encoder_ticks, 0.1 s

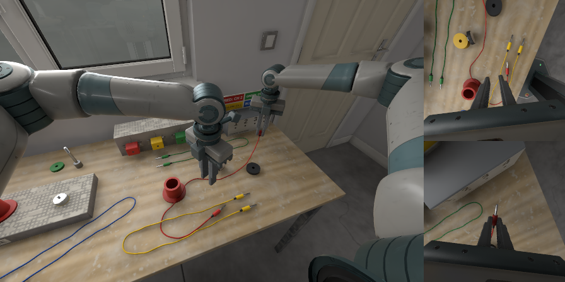R joints 103 57 -115 90 97 -76 70, 628 -445 85, 0 0 -100, -63 -78 0, 12. L joints 100 -1 -95 106 98 -82 41, 437 -130 143, 0 0 -100, -91 -41 -1, 24. Torso joints 640. Base. Camera 134 -31 591, 69 -25 -68, -34 -94 0
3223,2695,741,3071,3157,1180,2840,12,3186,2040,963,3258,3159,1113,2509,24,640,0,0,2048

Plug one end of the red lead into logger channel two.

3204,2675,754,3041,3154,1186,2698,0,3147,2006,936,3285,3109,1133,2432,24,640,0,0,2048
